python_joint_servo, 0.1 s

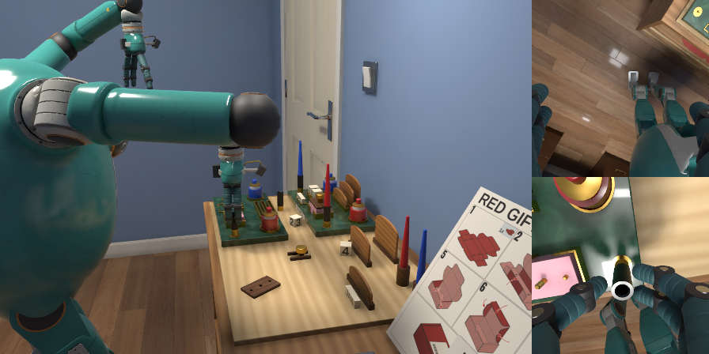R joints 73 68 -73 121 83 -80 -165, 373 -211 88, -1 0 -100, -59 -81 0, 23, tips 0 -21 146, 12 19 147, -12 19 147. L joints 97 79 -50 112 -63 112 -27, 358 254 383, 0 -1 -100, 0 -100 1, 126, tips 0 75 145, 12 -74 147, -12 -74 147. Torso joints 485. Base. Camera -181 -1047 507, 59 75 -31, 78 -62 -3
right.servo_j([1.280, 1.182, -1.272, 2.113, 1.443, -1.398, -2.874])
right.gripper.move(0.023)
right.move_thumb(0.000, -0.021, 0.146)
right.move_index(0.012, 0.019, 0.147)
right.move_middle(-0.012, 0.019, 0.147)
left.servo_j([1.690, 1.371, -0.868, 1.946, -1.099, 1.948, -0.473])
left.gripper.move(0.126)
left.move_thumb(0.000, 0.075, 0.145)
left.move_index(0.012, -0.074, 0.147)
left.move_middle(-0.012, -0.074, 0.147)
torso.move(0.485)
base.move(0.000, 0.000, 0.000)

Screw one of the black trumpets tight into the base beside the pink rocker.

right.servo_j([1.279, 1.184, -1.271, 2.114, 1.441, -1.396, -2.886])
